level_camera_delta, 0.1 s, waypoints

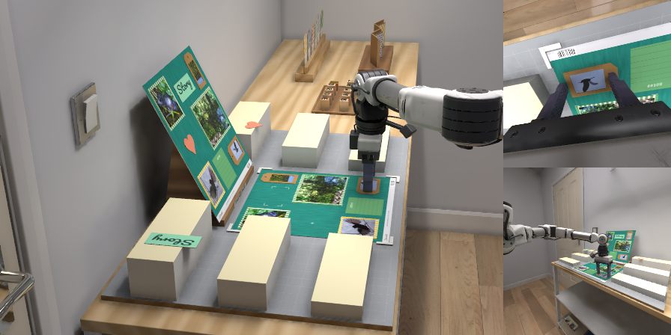R 245 717 1528, 1 100 4, -22 4 -98, 69. Base. Camera 746, -1 41 91, 100 3 0

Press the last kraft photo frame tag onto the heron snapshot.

R499498495498500500500 B500500500
